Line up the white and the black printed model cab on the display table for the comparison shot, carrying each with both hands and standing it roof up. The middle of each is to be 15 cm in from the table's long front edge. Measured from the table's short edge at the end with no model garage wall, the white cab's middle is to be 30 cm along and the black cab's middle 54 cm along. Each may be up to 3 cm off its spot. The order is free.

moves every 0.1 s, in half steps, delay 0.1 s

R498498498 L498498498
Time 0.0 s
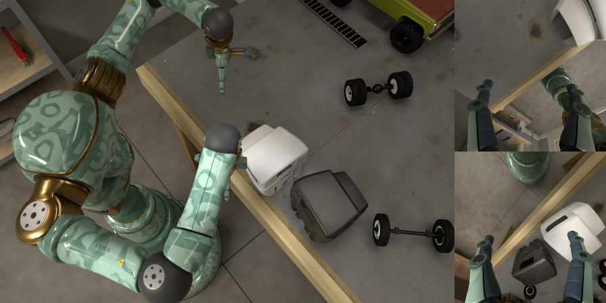C563 R489685325500600500512500599083t500451596i500549597e464651268 L487684395500600500487500401083t500550596i500451597e442651439

R498504498e504522502 L498504498e506516500
R498520498e510556504 L498518498e512546500
R498536498e512580506 L498534498e514568500
R498544498e512586508 L498544498e514576498
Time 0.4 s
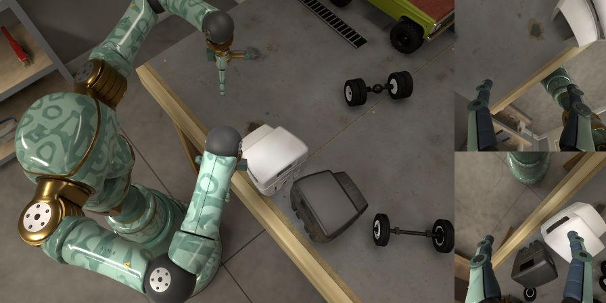C563 R490689325500600500512500599083t500450596i500549597e465656268 L487687395500600500487500401083t500550596i500451597e444656439

R496542498e510582508 L496542498e514574498
R494532498e508570510 L496532498e514566496
R496518498e506550510 L496518498e514548496
Re504526508 L496504498e510526496
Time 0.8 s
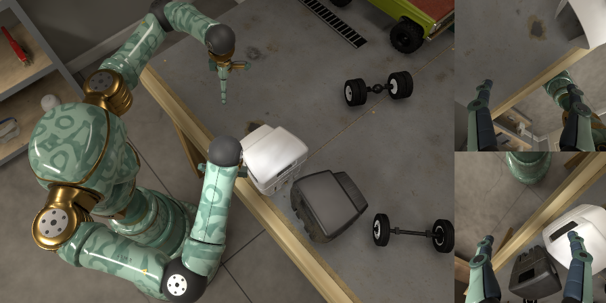C563 R489697325500600500512500599083t500450596i500549597e468674270 L487696395500600500488500401083t500550596i500451597e446672439

hold
hold
hold
hold
R496498502504506498500 L508500498494502498500
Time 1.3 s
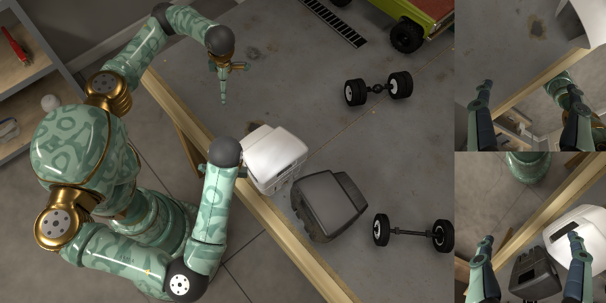C563 R490697325500600500512500599083t500450596i500549597e468677270 L487696395500600500487500401083t500550596i500451597e447675439

R494496508510512496500e498492496 L522500498488504496500
R494494514516522496500e496480490 L540502498478506492500
R494492520522534494500e494476486 L558506496468510488500
R492490528528542490500e494490486 L574506498460512486500
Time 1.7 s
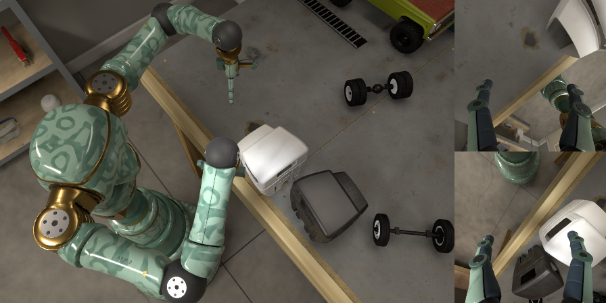C563 R489697328503600509525491596083t500450596i500549597e467675269 L494696395504599487483487402083t500550596i500451597e447675439

R490490532534548488500e494506486 L584506498454514486500
R490490532536552488500 L588508498452516484500
R490488534536552488500 L586508496452516482500
R490490534534552488500 L572506496456516480500
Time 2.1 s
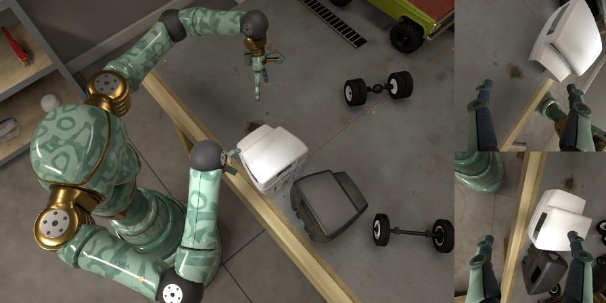C563 R488694336519594529556465576083t500450596i500549597e466675266 L513698394510587452470457415083t500550596i500451597e451679436

R490490534534552490500 L556506498460518476500
R490490532536550490500 L534506498464520470500
R490492530536548488500 L516506496468522466500
R490496528534550488500 L502506496472524464500
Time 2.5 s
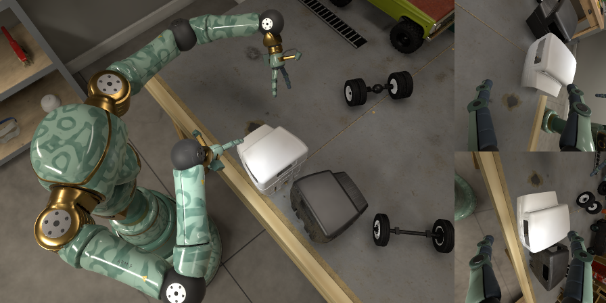C563 R487692344541582541574444538083t500450596i500549597e466678267 L525699393516566427449442436083t500550596i500451597e456684432

R492500524534550488500 L494506496472524460500
R492502520534550486500 L492504496472524458500
R494504516534550486500 L492504496474524458500
R494506514536550486500 L492504494474524458500
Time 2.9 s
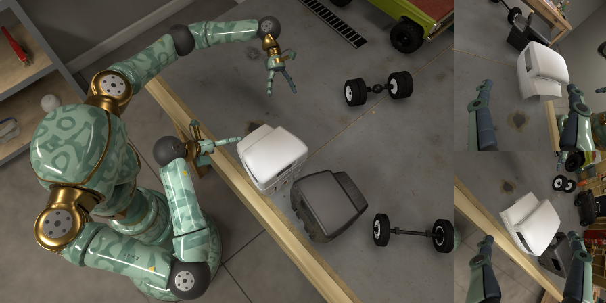C563 R486693350567563539572432487083t500450596i500549597e469684274 L524701392517540410420452464083t500550596i500451597e454691432

R494506514536550484500 L492506494472524458500
R494508516536548484500 L492506494474524460500
R494516514538546486500 L494508494476522460500
R492530510542542486500e494542540 L494516490480524460500
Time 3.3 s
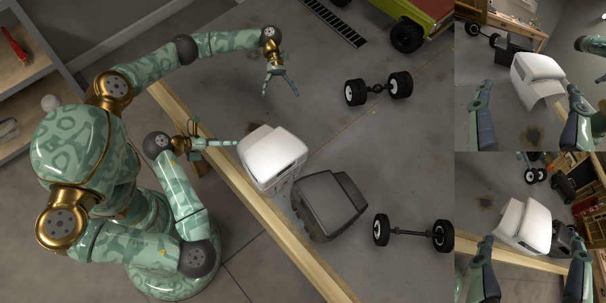C563 R486695353585545526552435445083t500450596i500549597e470692285 L523702392509516402404475487083t500550596i500451597e456698428

R490544508544538484500e486558532 L494526486486526458500
R490560504548534482500e474576520 L494536482494528458500
R488570500548530480500e456596510 L494544478500528458500
R486566500544526480500e444600506 L494546478504524460500
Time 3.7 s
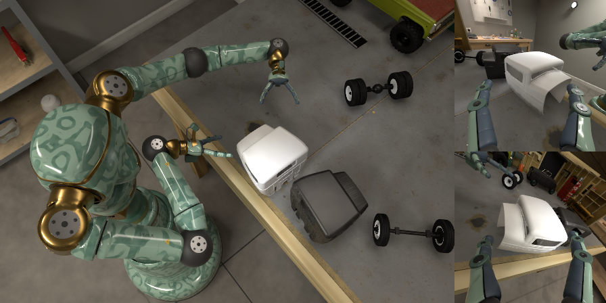C563 R484708355595526514525455414083t500450596i500549597e464708291 L523710388492509401401506508083t500550596i500451597e464701419

R488558500538520482500e442586504 L494542480504520466500
R492542500528514488500e454558500 L494530486504514476500
R496526498518510492500e470534500 L496518490504510484500
Re486516500 L496508494
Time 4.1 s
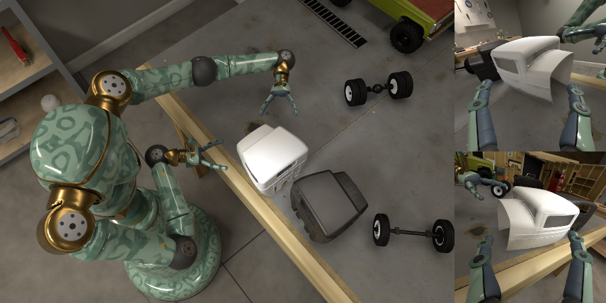C563 R483717355599515507512472405083t500450596i500549597e455721291 L522717386483513402405524519083t500550596i500451597e468701413

R498502498
L494498498500500498500
hold
hold
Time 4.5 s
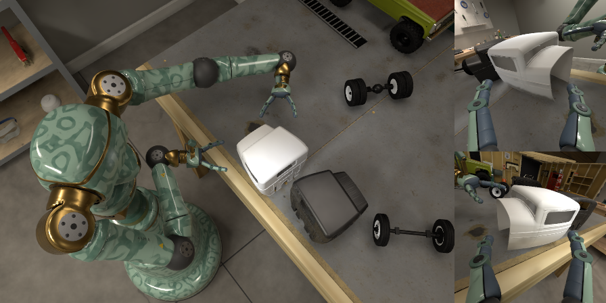C563 R482718355599514507510474404083t500450596i500549597e453723291 L522718386482514403406526521083t500550596i500451597e469700412

L496496496
hold
R496496498
R496496496
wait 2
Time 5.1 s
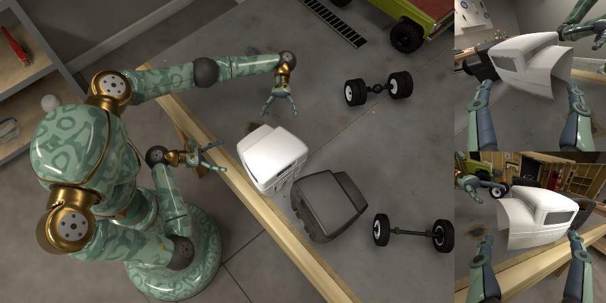C563 R482718354599514507510474404083t500450596i500549597e453723291 L522718386482514403406526521083t500550596i500451597e469700412

R512500500502500500500t500502500i500497500e494506498 L490500484t500498500i500504500
R528504504t500505500i500495500e486512498 L486502468500500502500t500495500i500505500
R540508506t500505500e482516500 L484504454t500495500i500505500
R546508504500502498500t500504500i500496500e480518504 L484506446t500495500i500504500
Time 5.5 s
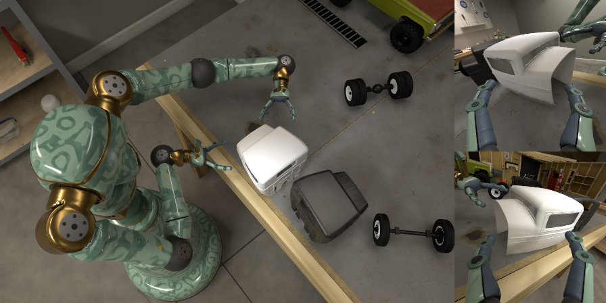C563 R488719355599514507510475404079t500455597i500544597e451725291 L521719380482514403406525521079t500545597i500456597e466704414

R546506502t500504500i500496500e484514504 L484506448t500496500i500504500
R540504502i500496500 L488504456t500497500i500504500
R530504502t500503500i500496500 L492502466t500497500i500504500
R522502500t500503500i500496500 L494500474t500497500i500504500
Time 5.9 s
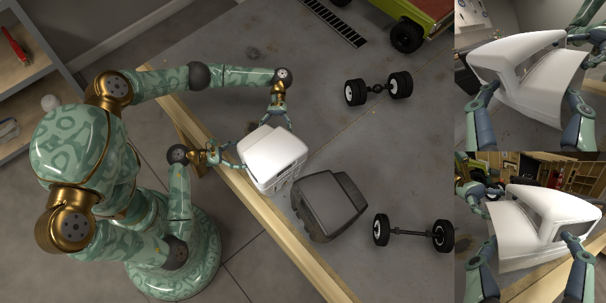C563 R497720356599513506509475404071t500459597i500540597e449727292 L519720371482514403406525521070t500541597i500460597e463707415

Ri500496500 L494500486t500497500i500504500
R500498498t500503500i500496500 Lt500497500i500504500
Ri500496500 Lt500503500i500504500
R498498498t500503500i500496500 Li500504500
Rt500500499i500496500 Li500504500
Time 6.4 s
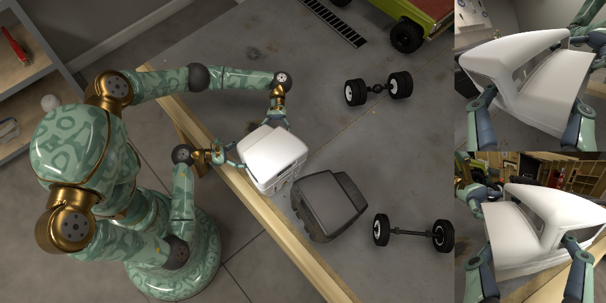C563 R499721356599513506509475404059t500464597i500533597e450726292 L518721369482514403406525521063t500541597i500467597e463709414

Rt500497500i500496500 Li500504500
Rt500497500i500496500 Li500505500
Ri500496500 Li500505500
Ri500495500 Li500505500
Ri500495500 Li500505500
Ri500495500 Li500505500
Rt500502500i500499500 Lt500495500i500502500
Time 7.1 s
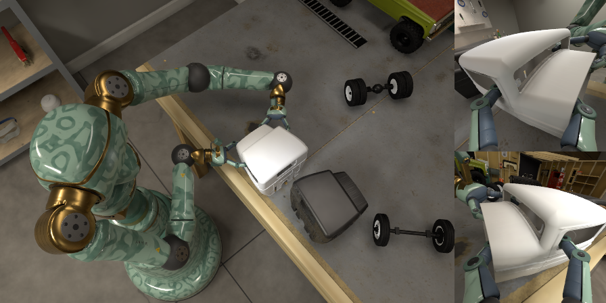C563 R499720356599513506509475404055t500461596i500527597e450726292 L518721369482514403406525521056t500541597i500474597e463709414

Rt500511500i500489498 Lt500487500i500512498
Rt500519499i500479494 Lt500481499i500522493
Rt500522498i500472490 Lt500481498i500528489
Rt500516498 Lt500487499i500524491
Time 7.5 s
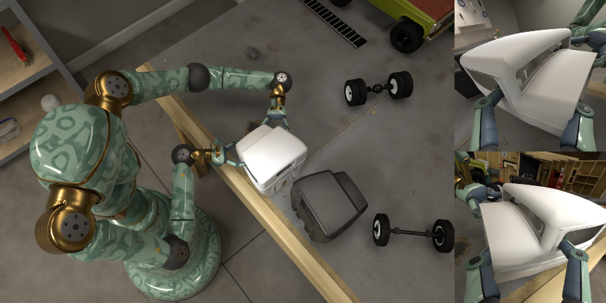C563 R499721356599513506509475404039t500472596i500522595e450726292 L518721369482514403405525521035t500527596i500482595e463709414

Rt500512499i500477494 Lt500487498i500525490
Ri500478494 Lt500489499i500522493
Rt500509500
hold
hold
Lt500493500i500523492
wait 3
L496496496
L494496496
L494496496
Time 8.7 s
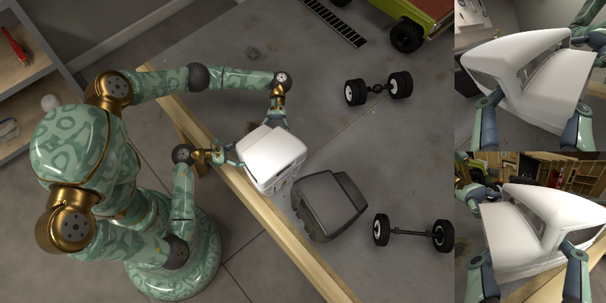C563 R499721356599513505508475404038t500473596i500522595e450726292 L518721369482514403405525521030t500523594i500482595e462709414

hold
hold
R498492500 L494492496
R496484502500496500500 L492484500500498500500
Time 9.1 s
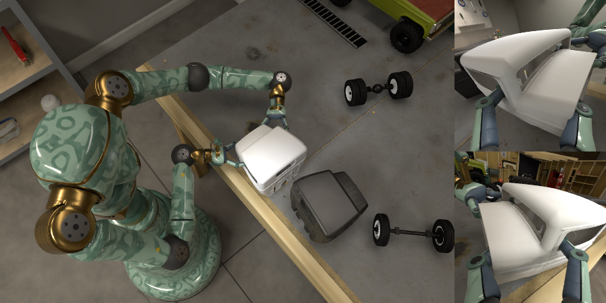C563 R499720356599513505508475404038t500473596i500522595e450726292 L518720369482514403405525521030t500523594i500482595e462709415

R494472506500492500500 L488472506500496500500
R492462510500490500500 L484460512500492498500e482486532
R486458516500484500500 L478456522500486498500
R482458522500480500500 L470458532500480500500
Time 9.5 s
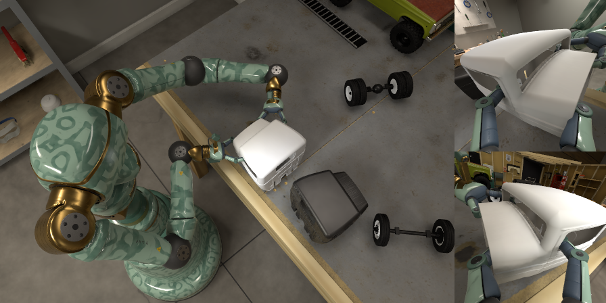C563 R498714358599513511514475404038t500473596i500522595e451725293 L516714371487514402405525516030t500523594i500482595e459707420

R478466526500474500500e518484498 L462466542498476500500
R476476530500470500500 L456478548498472500500
R474488534500468500500 L452488550500470500500e416482554
R474496536500466500500 L450494552500468498500e412482544
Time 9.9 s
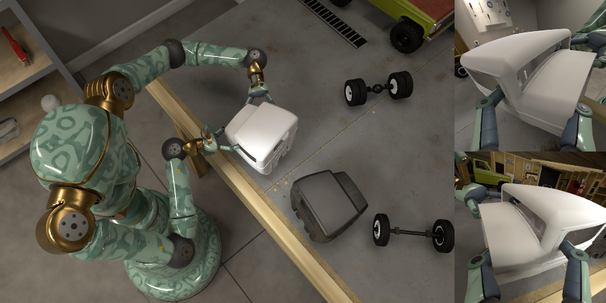C563 R493708365595513529532475409038t500473596i500522595e454723292 L508708382507513401403524496030t500523594i500482595e445703433

R476498534500468500500 L454498548500470498500e418474536
R478498532500472500500 L458498542500474500500e428478524
R480498532500470502500t500510499i500478495 L458498540500474500500e426504510
R480498536500468500500 L454500544500470500500e416536494
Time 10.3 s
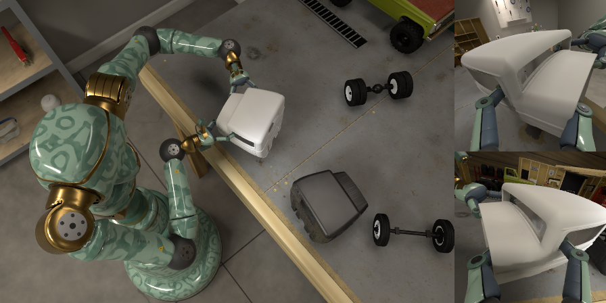C563 R489708373586513550552475418038t500473596i500522595e455721291 L500708393529513405406525475030t500523594i500482595e427698442

R478498540500466500500 L450500548500468500500e410554478
R478498542500466500500 L450498550500468500500e414546472
R480498542500466500500 L452500550500466500500e418526474
R482498542500464500500 L452502548502466500500
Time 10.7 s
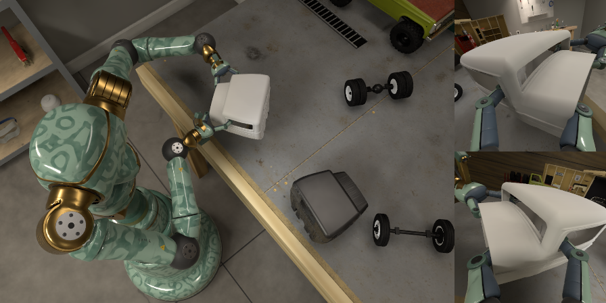C563 R484708383569513572572475435037t500475595i500522595e458717291 L489708405554513417417525450030t500523594i500482595e403707437

R482498542500464500500 L452500546500468500500
R482498542498466500500 L454500544500468500500
R482498542498466500500 L454502544500468500500
R484502544500466500500 L456504542500468500500e446518456
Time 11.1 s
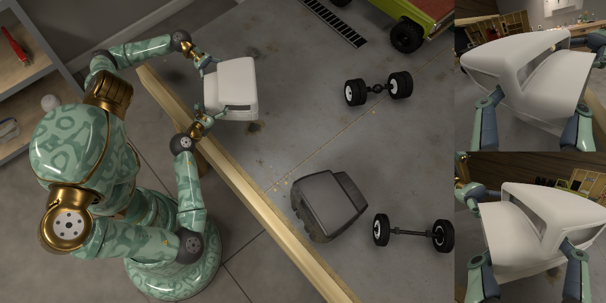C563 R481708392551513585585475453037t500475595i500522595e461714293 L480708415571514431430525433030t500523594i500482595e390709432

R486510540500468500500 L460512538500470500500e458526454
R486520536500472500500 L466522532500474500500
R490530530500478500500 L472530526500480500500
R490536522500482500500 L478538520500486500500
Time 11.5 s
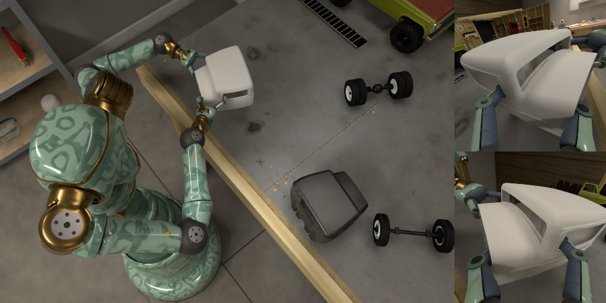C563 R478711402531513594593475472037t500475595i500522595e464710298 L473712424584514448446524419030t500523594i500482595e379713422

R492536514500486500500 L486538512502490500500
R494530506 L492530506502494498500
R496522502498496500500 L494520502
R496512500498496500500 L496512500500500500500
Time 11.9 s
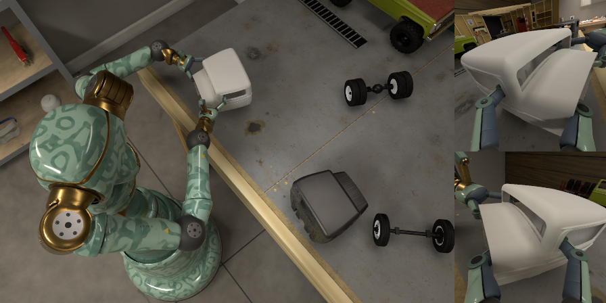C563 R477719405524513596595475479037t500475595i500522595e462712300 L470719427588514454452524416030t500523594i500482595e377716417

R496504498 L498506498
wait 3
Rt500504500i500488499 L498498500t500496500i500512497
R498498496t500499500i500499500 Lt500501500i500501500
Rt500498500i500501500 Lt500502500i500498500
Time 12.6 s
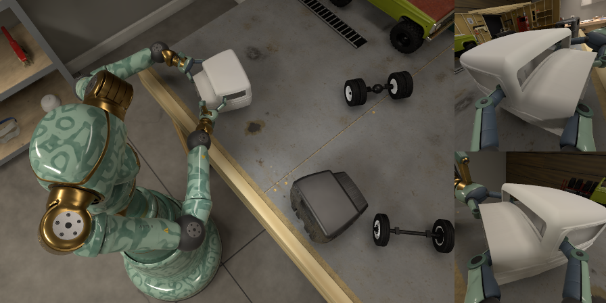C563 R477720405524513596595475480039t500474595i500523596e461713301 L470721427588514454452524416031t500524594i500481595e377717416

Rt500497500i500502500 Lt500503500i500497500
Rt500491500i500509500 Lt500509501i500489501
Rt500479500i500524500 Lt500522501i500473500
Rt500477499i500527499 Lt500527499i500472500
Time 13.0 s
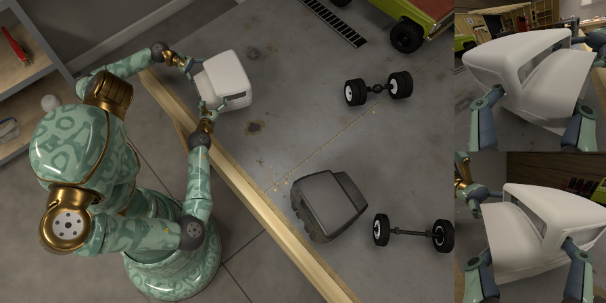C563 R477720405523514596595475481054t500466596i500531596e462713300 L470721427588514454452524416047t500531595i500473596e377717416

Rt500488500i500516500 Lt500515500i500482500
Ri500503500 Lt500504500
Rt500502501i500497501 Lt500498502
R496498492 Lt500498501
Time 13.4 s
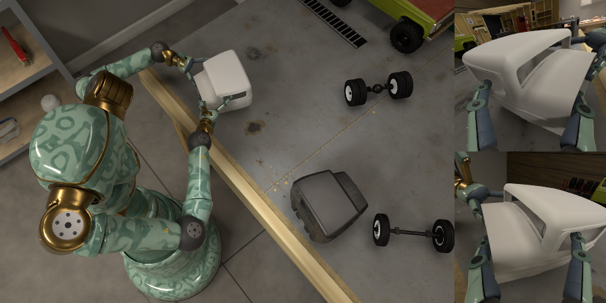C563 R477720405523514596595475481083t500449596i500551596e462712300 L470721427588514454452524416083t500551596i500450596e377717416

R494496484 L496498498i500501500
R492494470e502498472 L490496502
R490492456502502500500e502498458 L482494506
R492492440504502504500 L472490510498500498500
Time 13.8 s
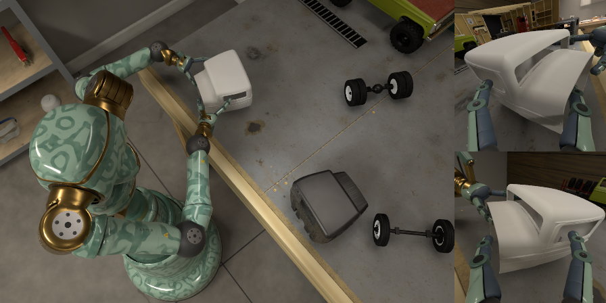C563 R475720399524513596595476480083t500450596i500549597e462712294 L468720428588514454452524416083t500549596i500451597e376717415

R498492426504502510500 L464482514496500498500
R508490416506504516500 L470462510488502494500
R516490410510508518500 L484442502476506490500e508510496
R520492406510508522500 L506422490466508488500e522516504
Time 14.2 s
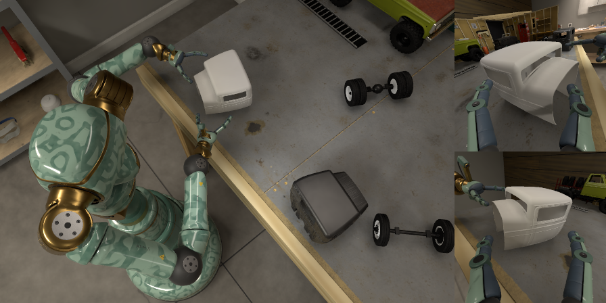C563 R477718381526511596596487476083t500450596i500549597e459713277 L463712430587505451451518415083t500550596i500451597e375717414

R524492404510508524500 L524410478460510484500e526512516
R522492412510508522500 L528410474460510484500e530512518
R518492426510506520500 L526420478464508486500e538524508
R512494448508504514500 L520442482472506490500e534522504
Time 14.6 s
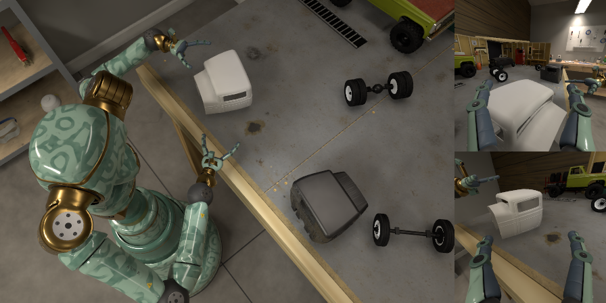C563 R482717364529509595595504471083t500450596i500549597e454710263 L468695426583484447446500416083t500550596i500451597e379719416

R508496466504504508500 L512462488482504494500
R502498484502502504500 L504482494492502496500
hold
L498498498
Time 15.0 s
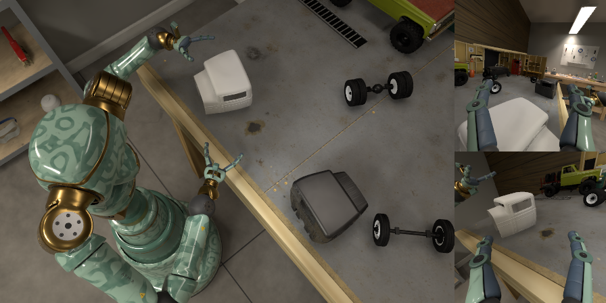C563 R483716358531508595594510469083t500450596i500549597e450709257 L471688424581474448444492417083t500550596i500451597e384722417

hold
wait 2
R498494498 L498494500e506504496
R498480498e496486500 L496482500e520508486
R496464498e492474502 L496466498e528500480
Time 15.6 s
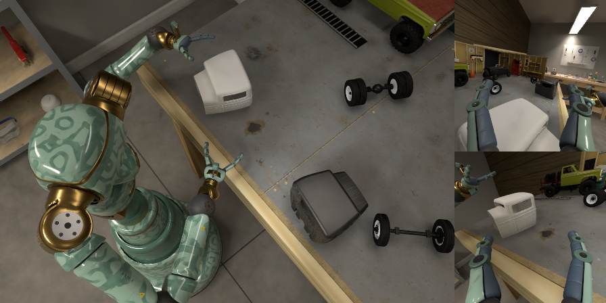C563 R484714358531508595594510469083t500450596i500549597e450707257 L471687424581474448444493417083t500550596i500451597e386723416

R496454498e492464502 L498452498e530488484
R498446498e494460502 L498446498e528480490
R498448500e496462502 L498448498e522474494
R498456500e494464502 L498454498e518472494
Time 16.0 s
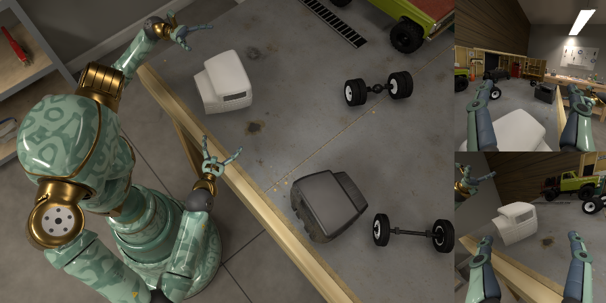C563 R483704357531508595594510469083t500450596i500549597e449701257 L471677424581474448444493417083t500550596i500451597e391720413

R498458498e494466502 L498458498e516472490
R498466498e492468502 L498466498e516474486
R498482498e492478504 L498480498e514482484
Re494494502 L498494498e508496490
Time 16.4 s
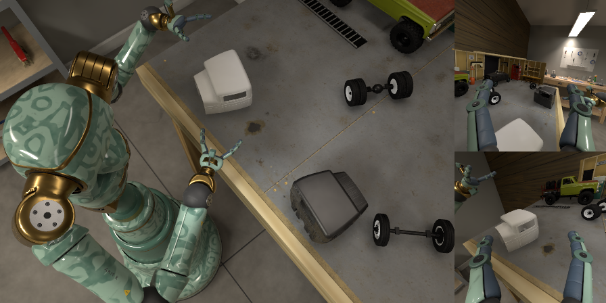C563 R483696358531508595594510469083t500450596i500549597e447693258 L471669424581474448444493417083t500550596i500451597e395714411

hold
hold
hold
L498498498
R500500494500504500500 L506502490500498504500
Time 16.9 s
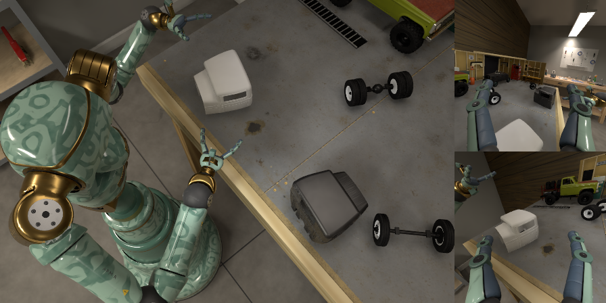C563 R484697358531508595594510469083t500450596i500549597e446693258 L471669424581474448444492417083t500550596i500451597e396713410

R506504490502510500500 L518508480500498508500
R514510484504518500500 L536516466498498516500
R520516478506524502500 L552524454498498522500
R526520472506530502500 L566530444498496528500
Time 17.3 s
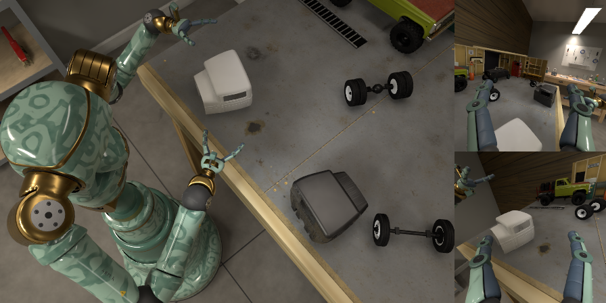C563 R486698356538506592592511462083t500450596i500549597e441699259 L476671420583480449446488417083t500550596i500451597e396713411

R530522466506534502500 L576534436498496532500
R532522460506534502500 L580536432498496534500
R534522456506528502500 L580538432498496534500e550478548
R534520450506520502500 L578534430498494534500e572488532
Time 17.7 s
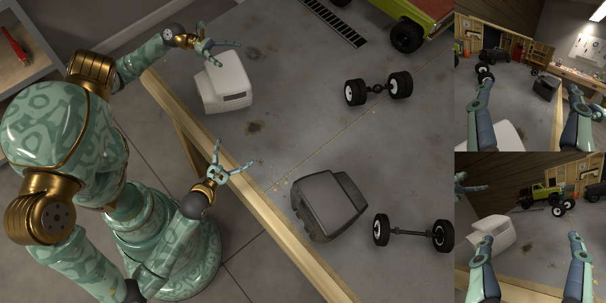C563 R494703347561503579578515439083t500450596i500549597e427712265 L495681404587502451454473416083t500550596i500451597e403708421

R536516444506512502500 L574530426498492534500e586500510
R534514438504506502500 L560522418496490530500e590516482
R534512434504502500500 L542510412492488528500e588530454
R534510434504500500500 L524494402490484526500
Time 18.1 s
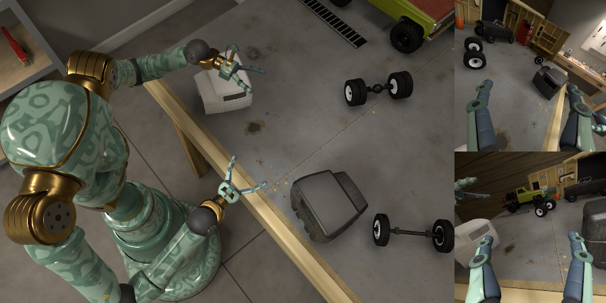C563 R502708334567501574573519434083t500450596i500549597e429705257 L510687387587522456467461414083t500550596i500451597e422711417

R534512434504500502500 L510482394488478524500
R534512434 L502476390488476520500
R534512434502502502500 L500478392490478518500
R536510434 L502494400496480510500
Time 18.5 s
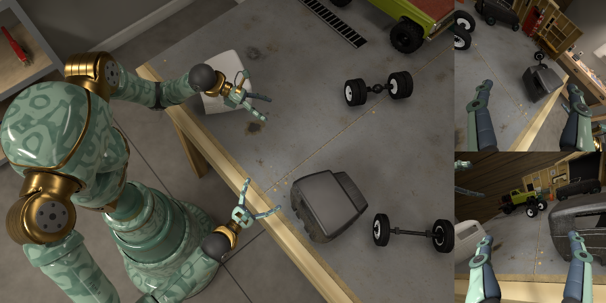C563 R509710321567500574573521434083t500450596i500549597e434695249 L512685367588532466485451414083t500550596i500451597e435716401

R538510438498502500500 L504514408504484502500e520506420
R542508444494504500500 L510542420516488492500e494508450
R546504450490504500500 L516566432528492482500
R552502454486506500500 L518580438536496474500
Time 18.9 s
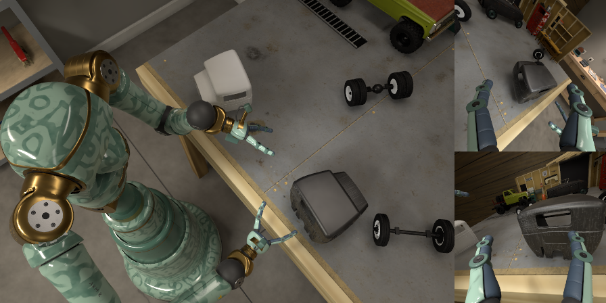C563 R520713305569502572571520432083t500450596i500549597e441684247 L514690344592534480497456410083t500550596i500451597e439719382

R556500458482508500500 L518588444540498472500e472512482
R550498464482506500500 L516582450536500474500e482506482
R542498470486506500500 L514568458530500478500e490502476
R530498480490504500500 L510548470522500486500
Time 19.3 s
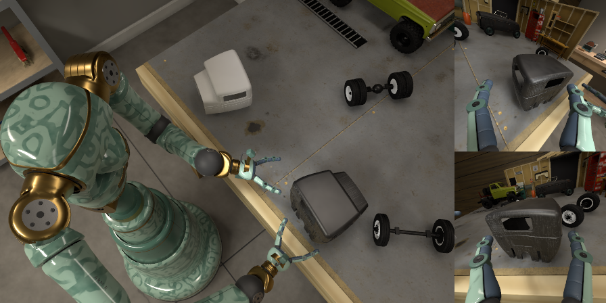C563 R531714296572511568567511427083t500450596i500549597e447679250 L519708331597519489492483402083t500550596i500451597e433721377

R516498488492502500500 L506530484514500490500
R506496496 L502514494
L498502500
R498498502 L498498502500500500500
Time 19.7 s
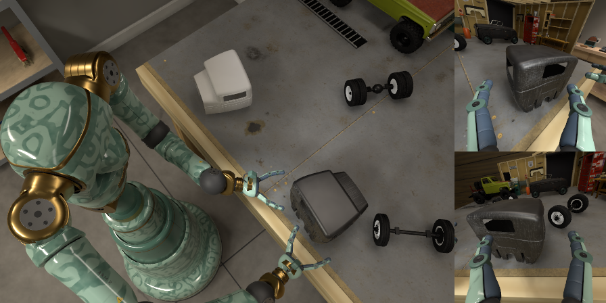C563 R535714293573514567566508426083t500450596i500549597e449678251 L520714327599514490491492401083t500550596i500451597e433721375

hold
R500498504t500504500i500495500 L500498504t500496500i500506500
R506502514t500505500 L512500504t500495500
R516504526500502498500t500505500i500495500 L528502502t500495500i500505500
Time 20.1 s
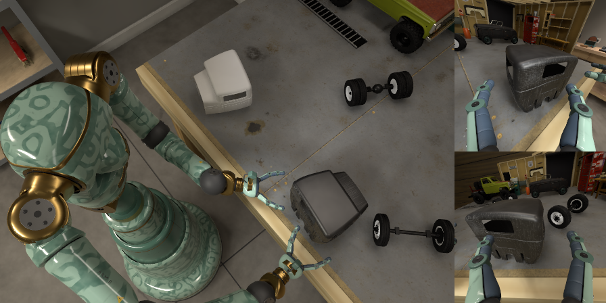C563 R536714294573514567566508426081t500453596i500545597e450678252 L521714327599514490491492401079t500546597i500456597e434720375

R528506536t500504500i500496500 L540504502t500496500i500505500
R532506542t500504500i500496500 L548506502t500496500i500505500
R532506540t500503500i500496500 L546504500t500497500i500505500
R528504532t500503500i500496500 L538502498t500497500i500505500
